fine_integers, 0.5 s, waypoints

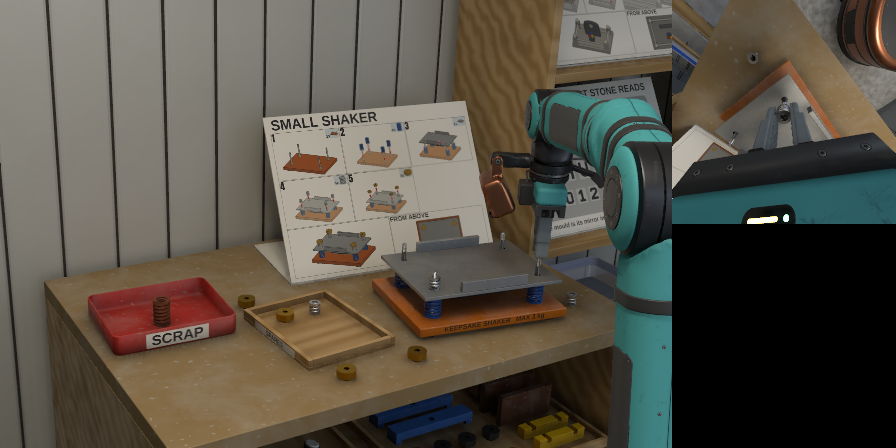R 546 -463 119, 0 0 -100, -67 75 0, 18. Camera -315 905 762, 65 -67 -36, -71 -71 3
54612,-46273,11944,-11189,29334,-17,1770

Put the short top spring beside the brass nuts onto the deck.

54669,-46210,8572,-11189,29334,-12,0
